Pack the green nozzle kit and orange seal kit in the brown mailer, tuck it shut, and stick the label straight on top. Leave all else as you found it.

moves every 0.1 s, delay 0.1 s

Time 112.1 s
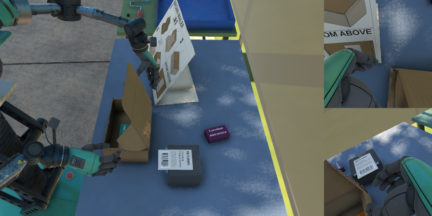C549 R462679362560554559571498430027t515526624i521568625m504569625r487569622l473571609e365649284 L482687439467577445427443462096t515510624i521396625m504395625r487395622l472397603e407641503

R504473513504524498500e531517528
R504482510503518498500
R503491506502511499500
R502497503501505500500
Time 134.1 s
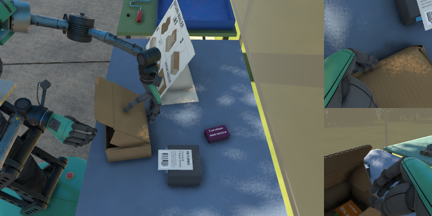C549 R441683384574564520556456430000t515539624i521553626m504555625r488553622l472554609e373671309 L480691404438570464428431490096t516508623i521396625m504395625r487395622l472397603e424645472

R489478524478482496500t500502500i500499500m499500500 Lt499498500
R493475524479482496500t501511496i499493497m500497499e521484499
R496473523478482496500t503523490i498486494m500494497e523480499
R501471521478483496500t504531484i498482492m501491496e523477498
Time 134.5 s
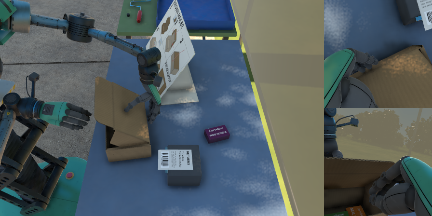C549 R437674393573566518567436462000t515542624i521551625m504552625r488551622l473553609e380665309 L480691404438570464428431490096t516508623i521396625m504395625r487395622l472397603e424645472

R505471518478484497500t504521490i499486494m500495497e522476498
R507475513480486498500t503511495i500491496m500498499
R507480509482488498500t501501499i500496498m499500500
R505488505487491498500t501498500i499498499m500501500
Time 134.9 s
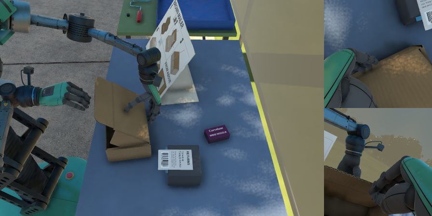C549 R440663400572569512569428501000t514545623i522551625m504551624r488551622l473553609e388656308 L480691404438570464428431490096t516508623i521396625m504395625r487395622l472397603e424645472

R503494502492495499500t501499500i500498500m500501501 Lt499498501
R501498500496498500500
R500499500499499500500
Rm500499500
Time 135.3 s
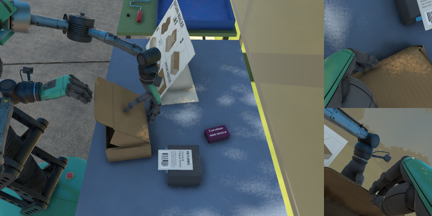C549 R440661401572569510568428510000t514542623i522552626m504552625r488551622l473553609e389654307 L480691404438570464428431490096t516507624i521396625m504395625r487395622l472397603e424645472

hold
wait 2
Ri499498499 Lt498499500
Rt501502499
hold
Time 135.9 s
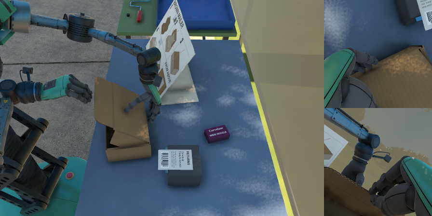C549 R440661401572569511568428510000t514542623i522551626m504551625r488551622l473553609e389654307 L480691404438570464428431490096t515507624i521396625m504395625r487395622l472397603e424645472

hold
Lt499499500
hold
hold
hold
Rt501503500
hold
hold
Ri500497499
hold
hold
Rm501500499
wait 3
R501500500
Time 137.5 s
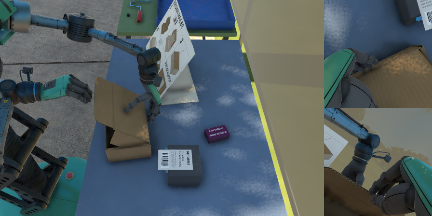C549 R440661401572569511568428510000t514542624i522551626m505552625r488551622l473553609e389654307 L480691404438570464428431490096t515507624i521396625m504395625r487395622l472397603e424645472

R504501502 L499500499
R508502504500501501500
R509504504
R506506502500500498500 Lt500499500
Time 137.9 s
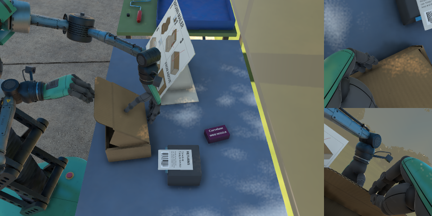C549 R443662402571569510569428509000t514542624i522551626m505551624r488551622l473553609e390654309 L480691404438570464428431490096t515507624i521396625m504395625r487395622l472397603e424645472

R501510500501500493500e497502498 L499500499500499499500
R498513498501500489500 L498500499500499498500
R496516498502500485500 L499501499500500498500
R495519498503500483500 L499502499500500498500
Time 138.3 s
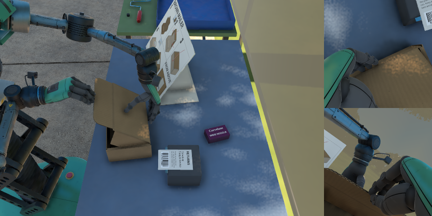C549 R442665402580558511558419508000t514542624i522551626m505550623r488551622l473553609e388656308 L479691404440571464427433490095t515505624i521396625m504394625r487393621l472397603e424645473

R495521498503500481500 L499502499500500498500t500502500m500502501r501502501
R496521498503501481500t501502499i500498499e495511505 Lt500504500m500503501r501503501
R498521499503500481500 Lt500504500
R501520500503500481500 L499501500500500502500t500503500r500505501
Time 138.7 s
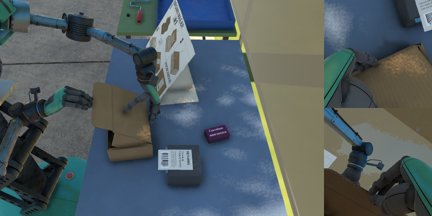C549 R439670401593534513534406504000t514542623i522551625m505550623r488551622l473553609e385661310 L480691404442573464425435490096t515509624i521396625m504393625r488392621l472397603e423645474

R504522500502500482500 Lm500505501
R505523500502501482500r500497500l500499500 L499501499500500503500m500506501r500506502
R507523499502501484500i499496499r500496500l500496500 Lm500508501r500508502
R509523500502500486500 L497502499499500504500i499502501m499509502r499509502
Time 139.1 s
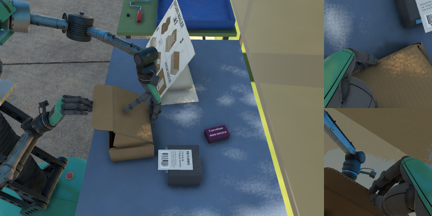C549 R439677401599509514509400501000t514542623i522553626m505551624r488549622l473552609e384666315 L480691404441573464425434489096t515511624i522394624m505391624r488391620l472397603e424645473

R511522500501500490500t500502500e503507518 Lm499510502r499510502
R511521500500500493500t500503500 Li499503501m499510502r499510503
R511519500i499496499 Lt499496501i500501500m499504501r500505502l500503502
R512518501500501500500 L495502498501500500500t499491503i500502501
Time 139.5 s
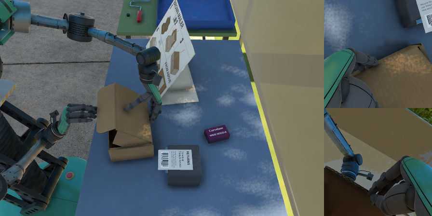C549 R442685402599498515498400500000t514542624i522551626m505551624r488547622l473549609e384669322 L480691404439571463427432490096t516513623i521397625m504394625r488394621l472397603e424645472

R512515501500501504500t501503499 Lr500502501
R513511501499501507500 L495502498501500499500r500502501
R515506501498500512500 Lt499491503i500502501r500502501l500501501
R517502502497500516500 L496503499500500498500m500504500r500502501
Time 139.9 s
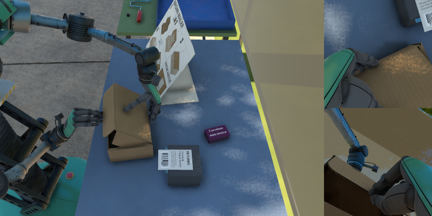C549 R446690402599507514507400501000t514541624i521549625m505550624r488547622l473549609e384670323 L480690404440571464426433490096t516511623i521397625m504393625r488393621l472400605e424645473

R515498502497500518500 L496503499501500497500t499493502i500501501r500501500
R511497501497500519500i500499499r500504500l500504500e504490486 L495503499501500496500t499495502m500503500
R507497501497500519500t501508497i500497498m500500501e503490486 L495503499501500496500t499497501i500499500
R505498500497500518500t502509497i500496498m500499500r500499500l500501500e503491488 L496503499501500496500
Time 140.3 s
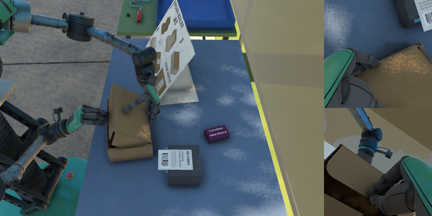C549 R451691403594532513532405505000t514540624i521548625m505550624r488550622l473552609e385666317 L479691404443574464423437490096t516511624i521397625m504393625r488392621l472402606e423646475

R503499500498500514500t502511497i499496499l500497500 L496504499501500495500t499498501m500502501
R501500500499500510500t503508497i499499499r500499500l500498500 L495504499501500495500
R501500500499500506500t503510497m500499500r500503500l500502500 L496503499501500496500
Rt503510497i500497499r500503500 Lt499496501
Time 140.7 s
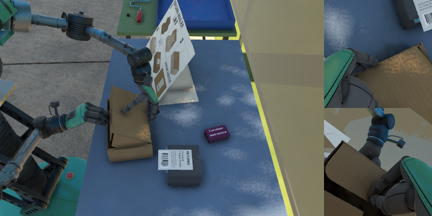C549 R451692403587547512546412506000t513541624i520549625m505551625r488549622l473550609e385665315 L479692404448578465420441489096t516511623i521396625m504393625r488393621l472402606e422646477

Rt503511496 Lm500503500
Rt503512496i500495498m500498499 Lt499493502i500502501m500504500r500502501
Rt503513496m500497499 Lt500495501m500503500
R502500500t503510497i499496498m500498499 L498503499500500498500t500496501i500501500
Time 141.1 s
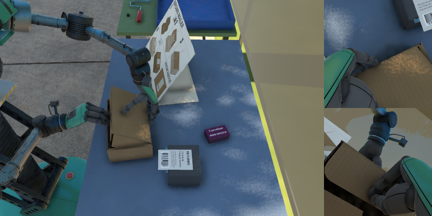C549 R451691403587547512547412507000t513542624i521549625m504551625r488551622l473553609e385665315 L479692404448578465420442489096t515511624i521397625m504394625r488393621l472402606e422646477

R502503499500500501500t502503499i500500499m499500500 L498504499501500494500r500501500
R500505499500500502500i500501500 L497506498502500489500
R497506498500501502500t502503499 L495507498502500485500t499496501
R492504498500501502500m501500500 L494507498502500485500i500497499
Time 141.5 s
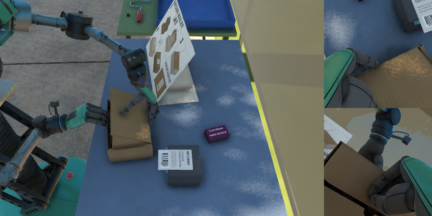C549 R450693403586549512549413507000t513542624i521549625m503551625r488551622l473553609e384665314 L478693403459585467413453488096t515513623i521399626m504396625r488394622l472402606e420647481

R487500497 L494507498502500486500t500496501
R484494497t501503499 L494507498502500486500
R483491497m500499500 L493507499502500484500
R485488497 L493507499502500482500m500499500
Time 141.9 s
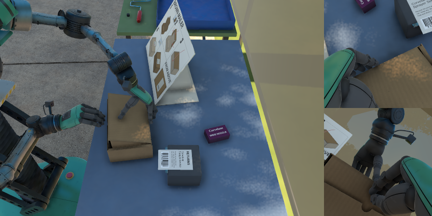C549 R444692402586550512550414506000t513542624i521551625m504551625r488551622l473553609e382666312 L477695403476592469405471487096t515513623i521398625m504396625r488394621l472402606e416649486

R487487498e500496495 L493508499503500481500t500497501
R491489499 L494507499503500483500
R495493499t501503499 L495506498502501487500
R498497499 L497504499501501492500
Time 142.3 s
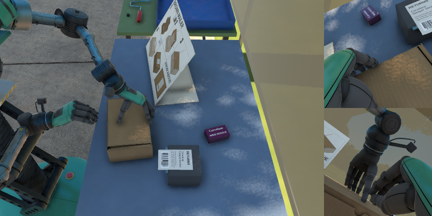C549 R440688401586550512550414507000t513542624i521551625m504551625r488551622l473553609e382665311 L476698403498596472401495487096t515511623i521397625m504395625r488394621l472402606e413651490

R499498500 L498503499500500496500
hold
hold
hold
R510501492500500501500t501501500i500499500m500501500r500502500l500501500 L502492500
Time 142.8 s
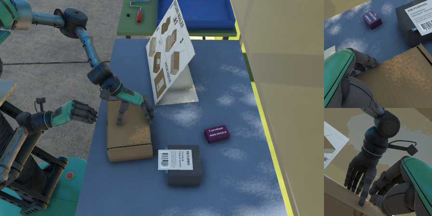C549 R440687401586550512550414506000t513542624i521551625m504551625r488551622l473553609e382665311 L476698403500596472401496487096t515511623i521397625m504395625r488394621l472402606e412652490

R521501483500501502500t501494500i500506501m500507500r500508500l499506500 L504483502500501500500t500497501m500501500e504491502
R534500472500503503500t501487500i500512501m500510500r500509500l499512500 L505478506501505499500t500489503i500504501m500505501r500501500l500499500e503486508
R540498465500504505500t501485500i501514501m500514500r500513500l500510500 L503480513502510499500t500489503i500504501l500501500
R544496462500504506500i500512500r500510500l500508500e501479479 L502484527503517498500t500498500i500499499m500502500r500502500l500502501
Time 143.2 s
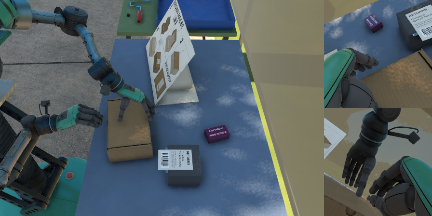C549 R450688393584553509553415505009t514535624i521558626m504558625r488558622l472561609e382660305 L477692404500596473400497491091t515505625i521401626m504398626r488394622l472402606e412647493

R544495461500504506500i500506499l500506500e502478482 L501487539504523497500t500497499i500500499m500505500r500507500l500507503
R544498462499505505500t501499501i499502499e502481486 L499490543506526497500t500495498i500503498m500510499r500512500l500509503
R544503463499505505500l500503500e502486491 L498492539506527496500t500492499m500511500r500512500l500509503
R544511466499505505500e504491498 L498494531506527496500t500491500i501503498m500512500r500512500l500510501
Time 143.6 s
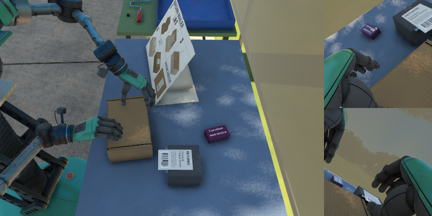C549 R467687377580560504559420502025t515527624i521567625m504566625r488567622l472568609e383652299 L477687419496598480403501523077t515498625i520407627m504406625r488404622l472410609e405638506

R544518469500504504500e507496504 L498497526506527496500t500488500i501506499m500512500r500512500l500506500
R531515481500503502500 L498498517505519497500t500489500i500511500m500512500r500512500
R513507493 Lt500491500i500512500m500505500r500510500l500504500
R501501501 L499499501t500498500i500510500m500505500r500505500
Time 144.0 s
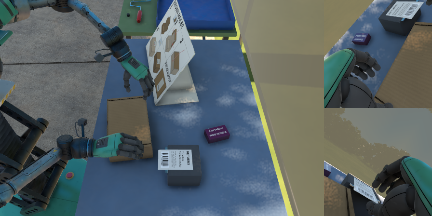C549 R482692367578563500563422499024t515527625i521567625m504567625r488567622l472569609e385652300 L476686428496599488414503551053t515486625i521416626m504420625r488418622l472418609e401634511

Lt500498500i500505500r500503500
Lt500497500i500502500m500502500
R502501499 L500500501500502500500t500499500i500501500m500501500
R505503499 L499499504501504499500t500496500i500503500m500502500
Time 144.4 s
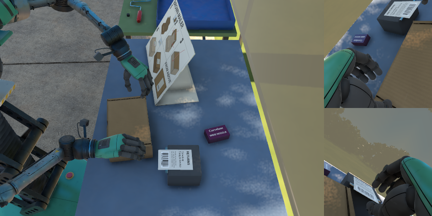C549 R482693367578563500563422499024t515527625i521567625m504567625r488567622l472569609e385652300 L476686428496599489414503551044t515482625i521423626m504423625r488423622l472421609e401634511

R510506498 L498498509502508498500t500501500i500501500m500501500
R514508497 L497498512503511497500
R516510496 L498498514504513497500m500499500
R516511496 L498498514504514497500
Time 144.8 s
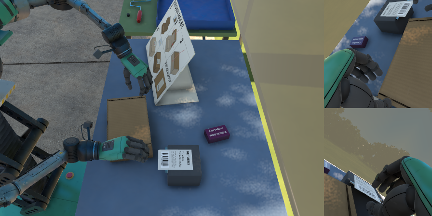C549 R487695366578563500563422499024t515527625i521567625m504567625r488567622l472569609e386653303 L475685432498600492421504562043t515482625i521424626m504424625r488423622l472421609e398632513

R514510496 L498498512503512498500
R511506497 L498499509502509499500
R506503498499500500500 L498499506502507499500
R502501500 L499499504502507498500
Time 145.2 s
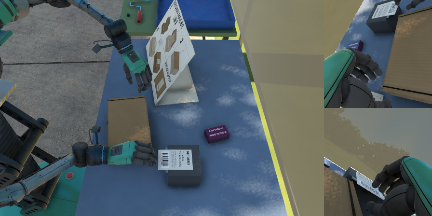C549 R492699364578563500563422499024t515527625i521567625m504567625r488567622l472569609e388654305 L475685437500600496432503573044t515483625i521424626m504424625r488423622l472421609e397631514

L499499502502505498500
R500500500 L500499501
hold
hold
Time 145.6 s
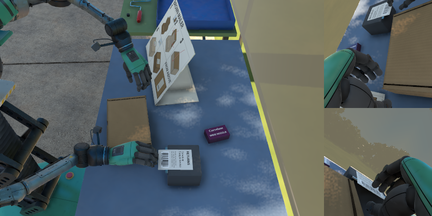C549 R492699364578563500563422500024t515527625i521567625m504567625r488567622l472569609e388654306 L475685438502600498436503577044t515483625i521424626m504424625r488423622l472421609e397631514

hold
R507500500e505497504
R515501499t500504500i500497500m500497500r500497500l500497500e508497509
R520501499t500507500i500495500m500495500r500495500l500495500e509498511
R517501500i500495500m500495500r500495500l500495500
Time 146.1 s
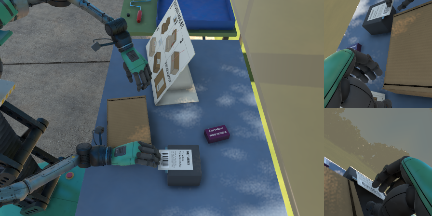C549 R496699364578563500563422500021t515529625i521565626m504565625r488565622l472568609e390653308 L475684438502600498436503577044t515483625i521424626m504424625r488423622l472421609e397631514

R510500500t500506500i500494500m500495500r500495500l500494500
R504499500t500506500i500494500m500495500r500495500l500495500
Rt500506500i500494500m500495500r500495500l500494500
Rt500506500i500494500m500495500r500494500l500494500
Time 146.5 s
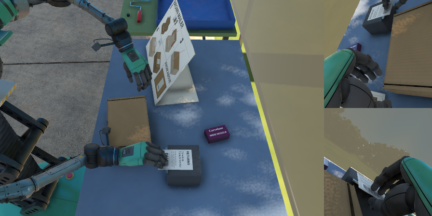C549 R500700364578563500563422500007t515536625i521558626m504559625r488559622l472561609e391653310 L475685438502600498436503577044t515483625i521424626m504424625r488423622l472421609e397631514

Rt500506500i500499500m500497500r500494500l500494500
Rt500508497i500496498m500498499r500495500
Rt501509496i500495498m500498498
R498499500t501511496i499493498m500495498r500497499l500497500
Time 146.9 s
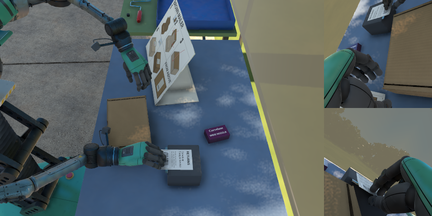C549 R500699364578563500563422500003t515539625i521556626m504558626r487554622l472554609e391653310 L475684438502600498436503577044t515483625i521424626m504424625r488423622l472421609e397631514

R494495500l500497500
R489489500i499493498r501496498
R484483500i500492497m500495498r501495498
R481476500t500509497i500492497
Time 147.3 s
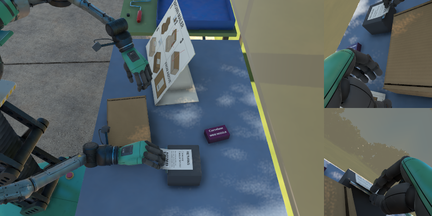C549 R498697364578563499563422500000t515542624i521555626m504555625r487553622l472551609e390652306 L475685438502600498436503577044t515483625i521424626m504424625r488423622l472421609e397631514

R483472500t500510497r500498499e495487483
R485468500t501511496i499493498e496485483
R487464500t501512495i499492497e495484483
R489465500e495486486
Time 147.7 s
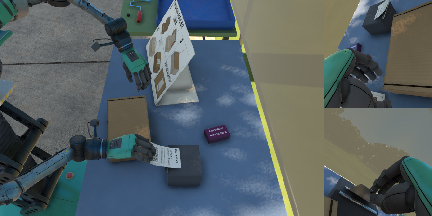C549 R491685364578563499563422500000t515543624i521554625m504554625r488550621l472551609e387647299 L475685438502600498436503577044t515483625i521424626m504424625r488423622l472421609e397631514

R491470500t501514494i500491496m501496498e497487490
R493482500
R497491500
hold
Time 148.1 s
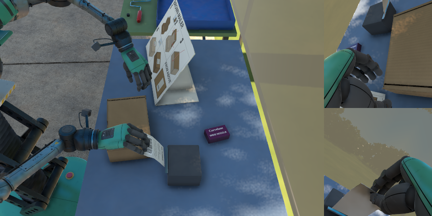C549 R487675364578563499563422500000t515543624i522553625m504554625r488550621l472551609e386643296 L475684438502600498436503577044t515483625i521424626m504424625r488423622l472421609e397631514

hold
R494498511500500499500 L501501491499500501500t500497500i500503500m500503500r500503500l500502500
R487496524 L502503481t500491500i500509500m500509500r500508500l500507500
R479495539500499498500 L502506477t500497500i500504500m500503500r500507500
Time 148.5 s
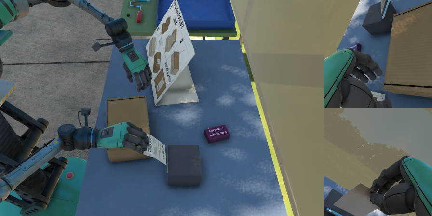C549 R486674367578563500563422500000t515543624i522553625m505554625r488550621l472551609e387644298 L475685435501600497436503577042t515482625i521425626m504425625r488424622l472422609e399632512

R475495546499498498500e513509520 L502506481t500493498i500504499m500502499r500507500l500507500
R471497551499498497500e514510525 L501504489501500499500t500498500i500503500m500502500r500502500l500501500
R470499551499498497500e513512528 Lt500496500i500505500m500505500r500505500l500505500
R469502549499498497500e510515529
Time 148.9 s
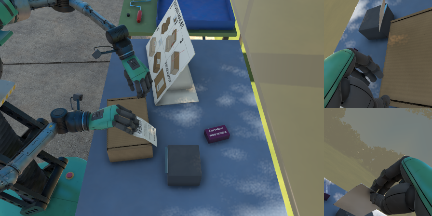C549 R476673385580560501560420502000t515543624i522553625m505554625r488550621l472551609e392649307 L476687429502600498436502577029t515475624i521431625m504430625r488431622l472429609e402634510

R471505544499497497500e508515528 Lt500496500i500503500m500505500
R477505535e506512524 Lt500495499i500503499m500501499
R485502525500498499500 L500500500t501488497i500507498m500503499
R493501514 Lt499500500i500501500m499500500
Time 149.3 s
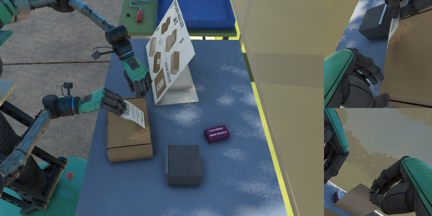C549 R466674402582557502557418504000t515543624i522553625m505554625r488550621l472551609e395653317 L476687429502600498436503577020t515471624i521436625m504435625r488435622l472433609e402634510

Lt500496499i500502500m500502500
R500499500 Lt499505502i500497501m500500501
hold
hold
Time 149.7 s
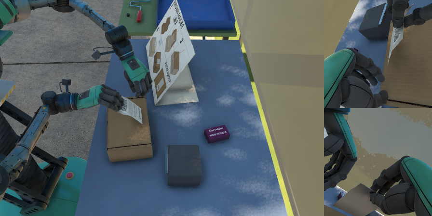C549 R464674404582557503557418505000t515543624i522553625m505554625r488550621l472551609e395654318 L476687429502600498436503577019t515470624i521437625m504435625r488435622l472433609e402634510

Lt500501500
R500501500
R500506500500499500500
R500512500t501514495i498490497m500495498
R500515499500499500500 L500500499
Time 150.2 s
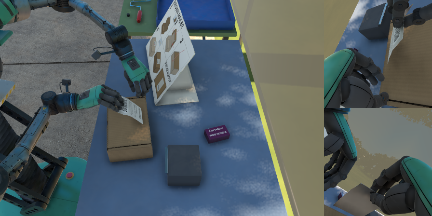C549 R465676404582557504557418505000t515543624i522553625m505554625r488550621l472551609e395655318 L476687429502600498436503577020t515471624i521436625m504435625r488435622l472433609e402634510

R499515500 L500500497
R496514500500500498500 L501500491
R493514500501500497500e498505502 L501501485
R491515498501500497500 L502502480
